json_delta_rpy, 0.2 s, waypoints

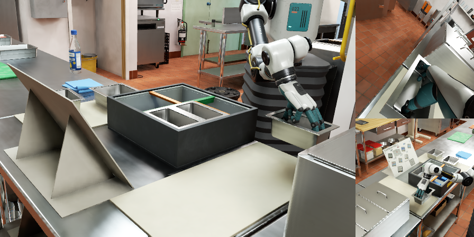R 603 -137 1020, -6 -6 -100, 72 69 -8, 94, tips 19 -2 126, 25 124 114, 4 91 125, -14 122 115, -19 34 62. Base. Camera 1555 -498 1395, -94 2 -35, 0 100 4

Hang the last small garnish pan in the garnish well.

{"arm": {"position": {"x": 0.8, "y": 0.3, "z": 53.3}, "rotation": {"roll": 0.1, "pitch": 0.5, "yaw": -0.1}, "grip": 1.00, "thumb": {"thumb_x": 4.8, "thumb_y": -33.9, "thumb_z": -16.5}, "index": {"index_x": -0.1, "index_y": 14.8, "index_z": -11.5}, "ring": {"ring_x": -2.7, "ring_y": 16.7, "ring_z": -11.6}, "little": {"little_x": 0.2, "little_y": -0.2, "little_z": 0.1}}, "base": {"forward": -0.2, "left": 0.1, "turn_left": 0.0}}
